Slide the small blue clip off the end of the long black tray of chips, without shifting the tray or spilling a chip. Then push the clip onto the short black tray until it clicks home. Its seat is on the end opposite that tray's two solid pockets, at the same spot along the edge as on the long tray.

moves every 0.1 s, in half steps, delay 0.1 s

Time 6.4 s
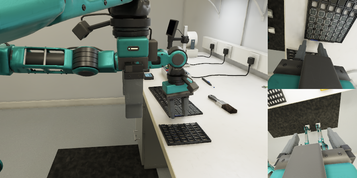C522 R498545343500600500510500401094e464502279 L539592418510599503598490519039e460541417

L500506498
hold
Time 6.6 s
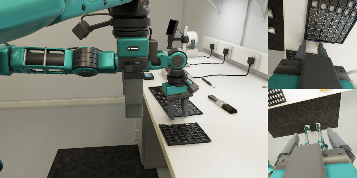C522 R498545343500600500510500401094e464502279 L539593418510599503598490519039e460541416

L500500500
hold
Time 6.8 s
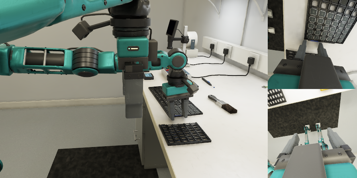C522 R498545343500600500510500401094e464502279 L539593418510599503598490519039e460541416

hold
hold
L500504502
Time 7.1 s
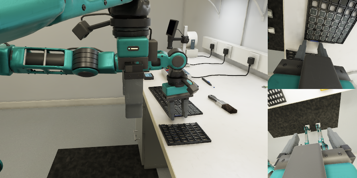C522 R498545343500600500510500401094e464502279 L539593418510599503598490519039e460541416

L500508502
L500512500
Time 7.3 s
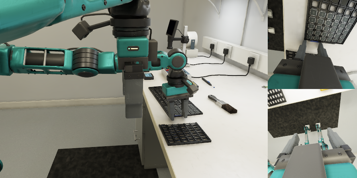C522 R498545343500600500510500401094e464502279 L539594418510599503598490519039e460541416

hold
hold
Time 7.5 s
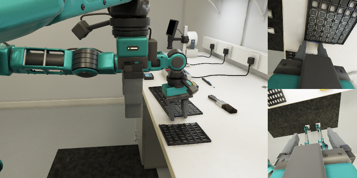C522 R498545343500600500510500401094e464502279 L539594418510599503598489519039e459542416

hold
L500510500500500502497
hold
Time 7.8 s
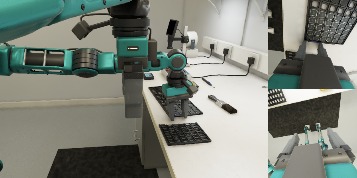C522 R498545343500600500510500401094e464502279 L539594418510599503598489519039e459542416

hold
L498510500498500502497
